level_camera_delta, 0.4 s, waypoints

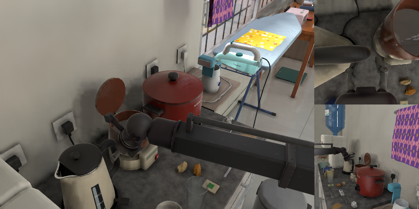R -121 633 602, -39 86 34, 63 -3 78, 40. Camera 779, 0 59 81, 100 0 0

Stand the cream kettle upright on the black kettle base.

R535480470513500514500
